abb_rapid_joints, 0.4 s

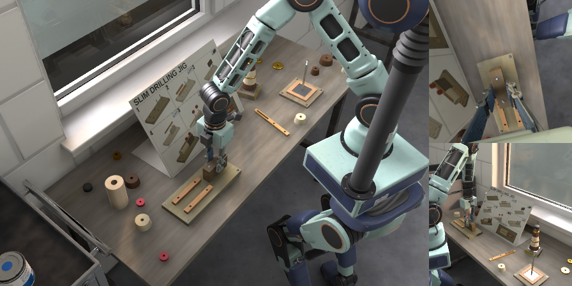R joints -27 40 34 115 -38 37 -24, 285 358 79, 0 0 -100, -94 -35 0, 27. Torso joints 343. Base. Camera -482 812 1135, 59 -35 -73, -51 -86 0
MoveAbsJ [-26.9,40.2,34.1,114.8,-38.0,36.5,-24.1], vmax, fine, tool0;
g_MoveTo 26.8;
Set_torso [342.8];
Set_base [0.0,0.0,0.0];

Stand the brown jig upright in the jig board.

MoveAbsJ [-28.8,43.1,31.5,114.5,-40.3,33.8,-22.3], vmax, fine, tool0;
g_MoveTo 17.1;
Set_base [-0.1,-0.1,0.0];
